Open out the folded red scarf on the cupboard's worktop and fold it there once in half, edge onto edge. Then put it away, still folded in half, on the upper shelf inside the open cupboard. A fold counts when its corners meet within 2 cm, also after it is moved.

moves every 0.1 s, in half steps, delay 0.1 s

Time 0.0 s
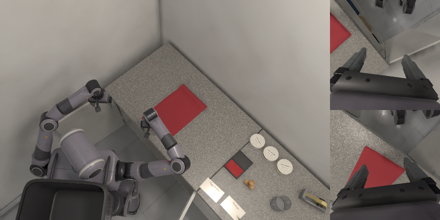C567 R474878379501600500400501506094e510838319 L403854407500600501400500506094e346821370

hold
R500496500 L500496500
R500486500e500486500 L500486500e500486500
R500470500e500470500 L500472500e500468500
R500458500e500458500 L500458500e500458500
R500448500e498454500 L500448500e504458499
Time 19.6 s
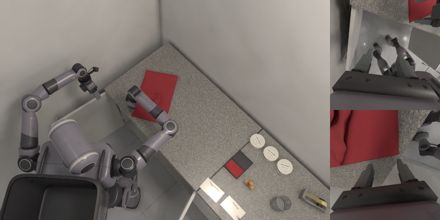C567 R440897426483598505473501404061e498851370 L388862427517597480570474434062e327804388

R505546505498500500505
R503550505
R502540502
R502522500
R502508500
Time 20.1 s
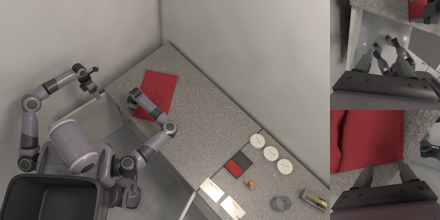C567 R441906427483598505473500404066e497855370 L388862427517597481570474434062e327803388

Re500494502
hold
hold
hold
hold
R500506500
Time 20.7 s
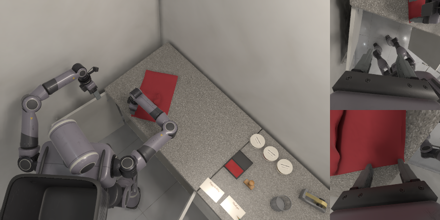C567 R441907427483598505473500404066e497855370 L388862427517597481570474434062e327804388

R500512500
R500514500
R498514500
R500516500 L500500500
R500516498498500500500
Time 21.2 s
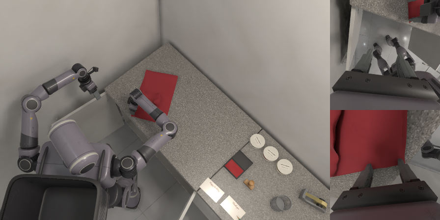C567 R441908427483598506473501404066e497855370 L388862427517597481570474434062e328803388

hold
hold
hold
R500516498500500500500
R500516498500500500490
R502516498
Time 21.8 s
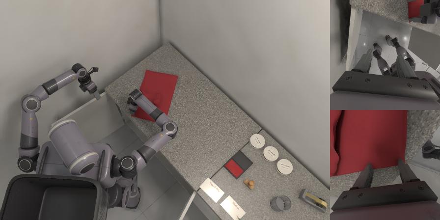C567 R441908427484598507473502404066e497855369 L388862427517597481570474434062e327803388

R502516498498500500490
R500516498
R500516498498500500490
R500516498498500500490
R500516498498500500490
hold
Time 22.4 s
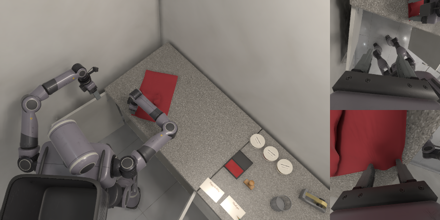C567 R441908427484599506473502404056e497855370 L388862427517597481570474434062e327803388

hold
R502516498498500502490
R502516498498500502490
R500516498500500500490
hold
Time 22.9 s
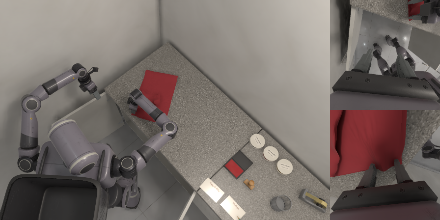C567 R441908427484598506473502404047e497856370 L388862427517597481570474434062e327803388

hold
R502518498498500500490
R500516498498500500490
R500516498498500500490
R502516498498500502490
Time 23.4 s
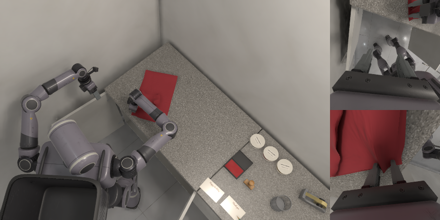C567 R441908427484599507472502404030e497856370 L388862427517597481570474434062e327803388

R502516498498500502490
R500518498
R498518498498500500490
R498518498498500500490
R498516498498500500490
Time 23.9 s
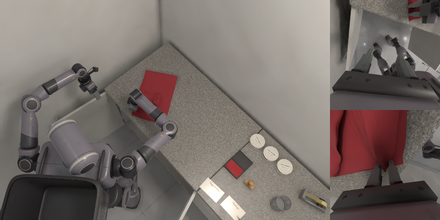C567 R441908427484598507472502404021e497856370 L388862427517597481570474434062e327803388

hold
R501516496498498502493
R501516496498498502493
R500516498498500500493
hold
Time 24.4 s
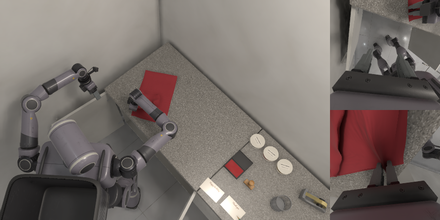C567 R441908427484598506473502404013e497856370 L388862427517597481570474434062e327803388

hold
hold
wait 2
R499516496498500502490
hold
hold
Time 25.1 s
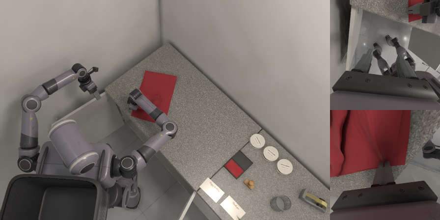C567 R441908428484598507472502404003e497856370 L388862427517597481570474434062e327803388

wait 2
R516476499 L520514500494476497500
R536438505 L541526499489452496503
R550422517 L551532497485444495500
R555432520502502498500 L554532496485442495500
R562444526507506497500 L552534495483440495500
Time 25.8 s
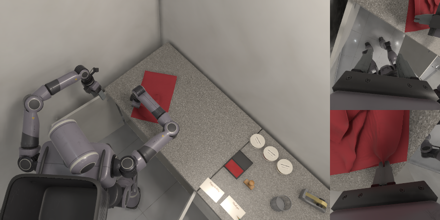C567 R447898429483598506472501404002e499852368 L395867427525595480585468457062e330806389

R568452529511510496500 L554534496481440494503e506526513
R572458531513512494500 L551534497477442494500
R569466533515514495500 L551534497475444493500
R570470531515516495500 L551532497474444495500
R568474527515516497500 L554532496472444495500
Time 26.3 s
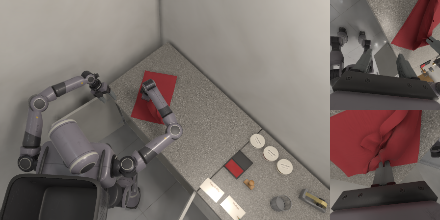C567 R465885436488598517464511407002e504846364 L409876426541589480591461514065e333812391

R563478522514516499500e516486479 L551532497470446495500e514534511
R560480519513514498500 L551534497469446494500
R558480517510514500500 L551532497467448494500
R558482515510516502500 L551532497464450495500e519538506
R557484512512518502500 L554534496462450495500e519546508
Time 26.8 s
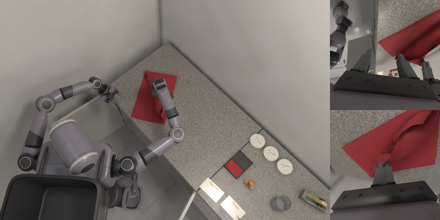C567 R484878442493595531450523416002e508844358 L425886425557580480565471570065e340822394

R555488510511518504500 L552534495462450495500e519546508
R553490508509516504500 L551532497460452495500e519552506
R550494505509516504500 L549530499463456493500
R530498503506510503500 L531520500476474496500
hold
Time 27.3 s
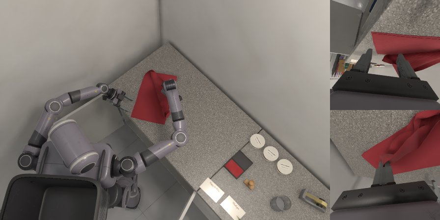C567 R497876444495592540438528426002e511844354 L438894424568571481531496595065e344833395

L500500500498498500500
L498500498500500500500
R500500500
hold
hold
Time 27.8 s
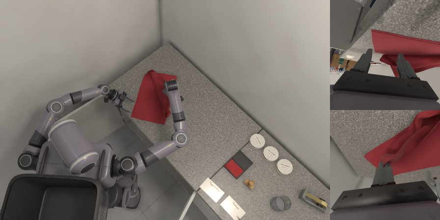C567 R499876444495591540437528427002e511844353 L439894424569570481527500596065e345834395

hold
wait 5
L507526495
L512550492
L514556488500502500500e511546498
L512542492e508542499
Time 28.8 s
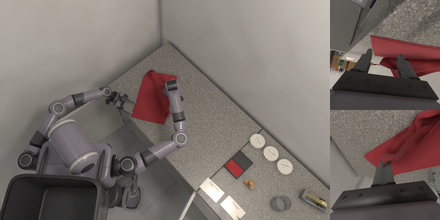C567 R499876444495591540437528427002e511844353 L440901422569570481527500596065e346838395

L505524495e504524501
Le502506500
hold
hold
hold
L500502500
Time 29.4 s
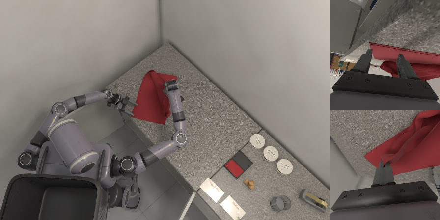C567 R499876444495591540437528427002e511844353 L441906422569570480528500596065e347843395

L500506500
L500510500
L500510500
L500508500
L500508500
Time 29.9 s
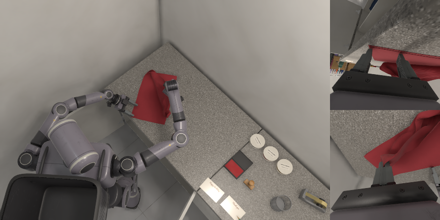C567 R499876444495591540437528427002e511844353 L441907422569570480528500596065e347844394

hold
L500504500500500500497
hold
hold
L500504500500500500496
hold
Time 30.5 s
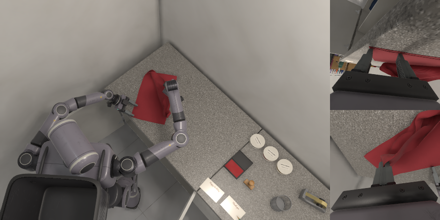C567 R499875444495591540437528427002e511844353 L441908422569569481528499596061e347845394

L500504498498500502503
hold
L500504500500500500500
hold
hold
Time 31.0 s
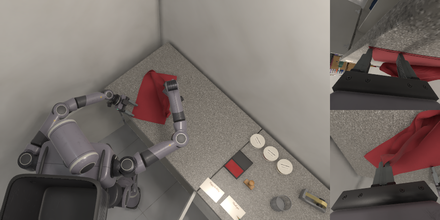C567 R499875444495591540437528427002e511844353 L441908422570569481527499596064e347845394

hold
L500506500500500500490
L498508500
L496508499500500502490
L498508500
L500508498502500502490
L500510498500500502490
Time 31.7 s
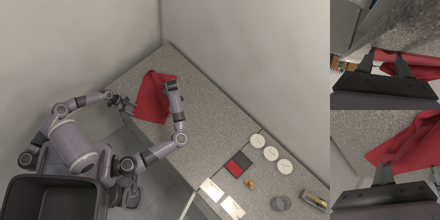C567 R499875444495591540437528427002e511844353 L441908422570569481527499596054e347845394

L498510500500500502490
hold
L500508498500500502490
L498510498500500502490
L498510498500500502490
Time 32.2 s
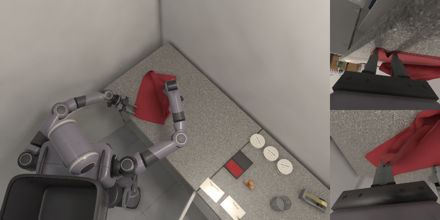C567 R499875444495591540437528427002e511844353 L441908422570569481527499596035e347845394

L498508498500500502490
L500510498500502502490
L498510498500502502490
L498510498500500502490
hold
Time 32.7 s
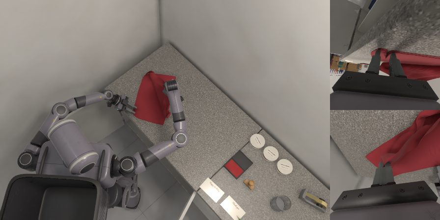C567 R499875444495591540437528427002e511844353 L441908422570569481527498596026e347845395

L499510496498500502491
L499508496498500502492
L496510497500502502495
L498510498
hold
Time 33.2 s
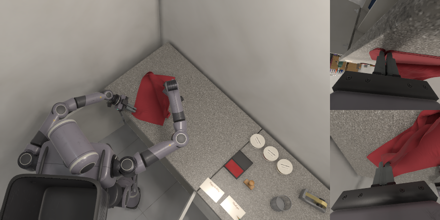C567 R499875444495591540437528427002e511844353 L441908422570569481527498596007e347845395

L501510496
hold
L499510496
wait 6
R503492486502502498500 L492488497501504504500
R505482470507504497500 L486464499505508505500
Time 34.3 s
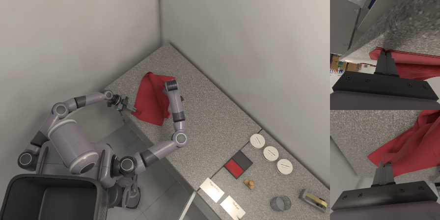C567 R499875444495591540437528427002e511844353 L441908422570569482527498596004e347845395

R509474463507504497500 L485448503509508504500
R506474465507502497500 L486444501510510502500
R506476467505502497500 L485446503508510501500
R506480467505502495500 L485450503508510501500
R504488478 L490468500
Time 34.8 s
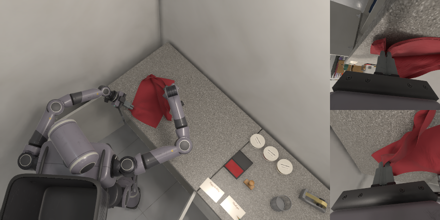C567 R500870436498589545436534431002e515843343 L438896423567572481534492594004e343835395

R501496492 L496488499
hold
hold
hold
hold
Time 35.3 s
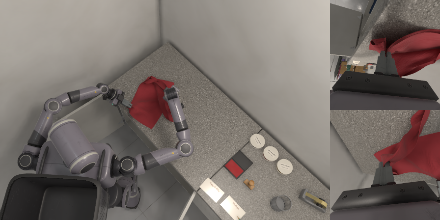C567 R501868433500588547437536432002e516842341 L436892423566573481537491592004e342832395

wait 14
R515472482505502497500 L489482504512512500500
R529444463507504495500 L477462506524524502500
R533432451509504494500 L468450506528528503500
R531434453509502494500 L469450504528528501500
R529434452511502494500 L468448506528526501500
